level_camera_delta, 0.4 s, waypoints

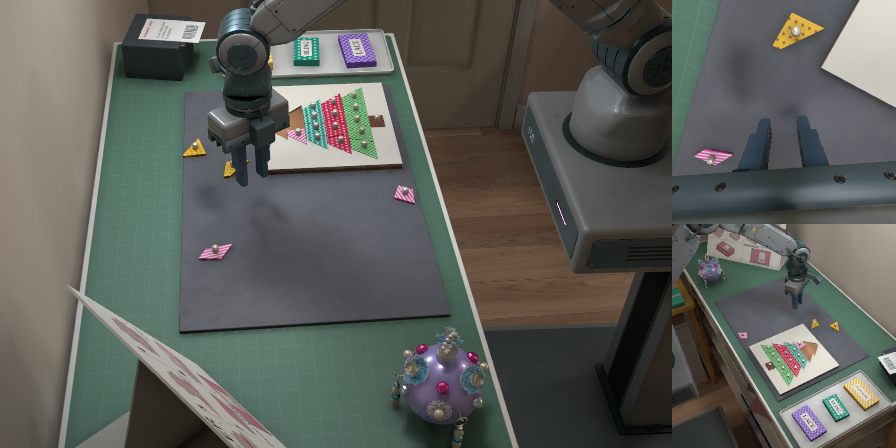R -103 857 1062, 1 100 0, 79 -1 61, 25. Camera 924, 2 67 74, 100 -3 0

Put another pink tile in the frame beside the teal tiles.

R456509389501483500500
